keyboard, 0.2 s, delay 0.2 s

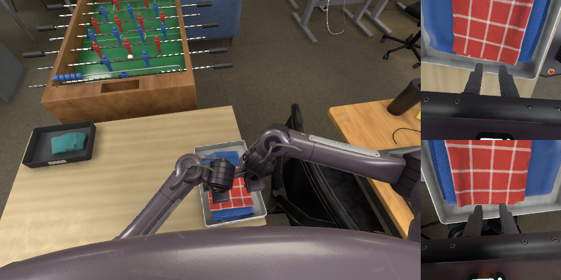R 126 690 257, -2 99 13, -20 -13 97, 26. L 18 677 224, -3 98 17, 17 17 -97, 26. Base. Camera 815, 0 85 53, 100 0 0

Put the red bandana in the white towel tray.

R> f24 w30 k5 q3 l1 z3 L> w1
